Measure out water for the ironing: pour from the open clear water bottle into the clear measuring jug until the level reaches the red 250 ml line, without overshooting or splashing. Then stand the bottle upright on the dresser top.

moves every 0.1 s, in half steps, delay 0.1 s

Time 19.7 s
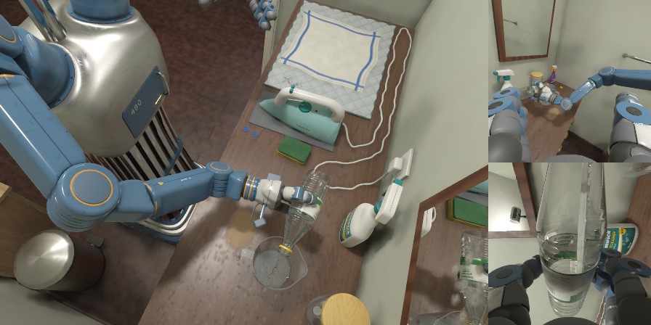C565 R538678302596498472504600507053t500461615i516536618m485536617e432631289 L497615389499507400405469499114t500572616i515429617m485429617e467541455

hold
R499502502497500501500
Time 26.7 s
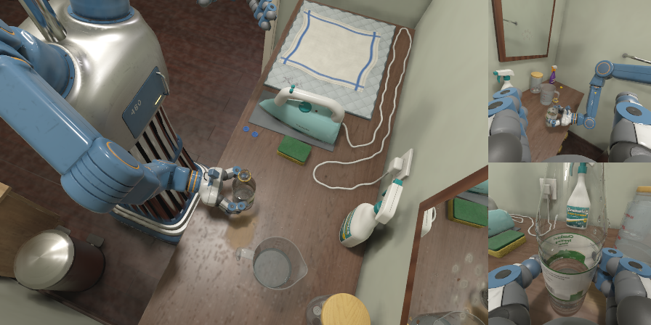C565 R500704318596521484484500401058t500458616i516538618m485538618e443622295 L497615389499507400405469499114t500572616i515429617m485429617e467541455

R486498502t500488500i499514499m500513499
R471494504500502500500t500483500i499517499m500516499
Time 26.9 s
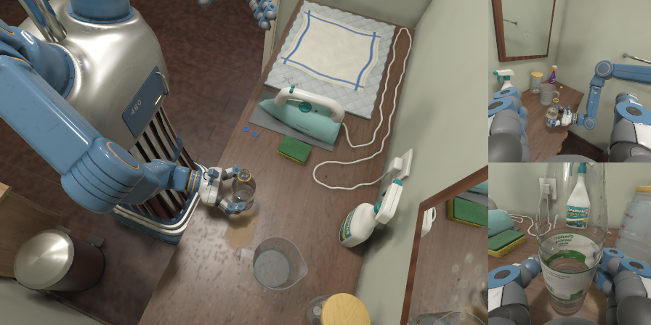C565 R500704318597521485485500401063t500456616i516541618m485541618e443622295 L497615389499507400405469499114t500572616i515429617m485429617e467541455

R454490507t500485500i500516499m500516499
R442486510499500502500t500491500m500510500
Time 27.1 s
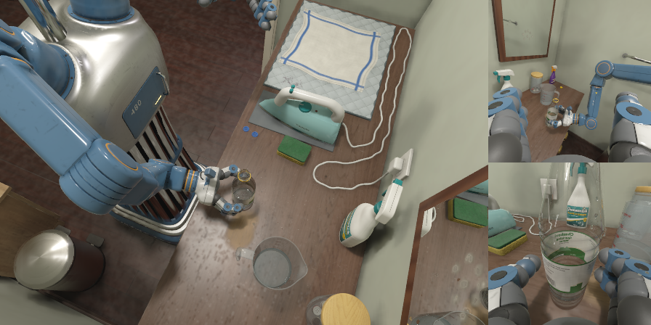C565 R496703318596521484484500401083t500446616i515551618m485551618e442622294 L497615389499507400405469499114t500572616i515429617m485429617e467541455

R428480512500500504500i500505500
R419472512501500507500t500499500e466488464
